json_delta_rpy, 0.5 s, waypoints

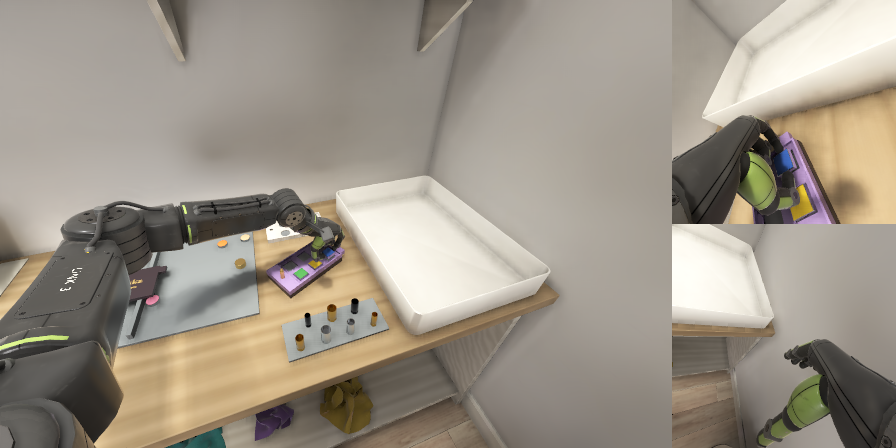R 379 -304 242, 0 0 -100, 100 0 0, 96, tips 15 -12 123, 21 106 124, 4 106 125, -13 107 122, -28 104 102. L 590 262 23, -2 1 -100, -93 36 2, 17, tips 17 -24 107, 17 -67 108, 7 -45 63, -10 -43 56, -22 -42 51. Base. Camera 102 33 543, 73 31 -61, 39 -92 0

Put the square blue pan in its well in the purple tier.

{"right": {"position": {"x": 0.0, "y": 0.2, "z": 0.0}}, "left": {"position": {"x": 0.1, "y": -0.2, "z": 0.0}, "grip": 0.25, "thumb": {"thumb_x": -0.1, "thumb_y": 4.1, "thumb_z": -1.0}, "index": {"index_x": -1.6, "index_y": -8.3, "index_z": -1.0}, "middle": {"middle_x": 0.0, "middle_y": 1.1, "middle_z": 10.8}, "ring": {"ring_x": 0.0, "ring_y": 2.5, "ring_z": 7.7}, "little": {"little_x": 0.4, "little_y": 1.6, "little_z": 6.1}}, "base": {"forward": -0.1, "left": 0.1, "turn_left": 0.0}}
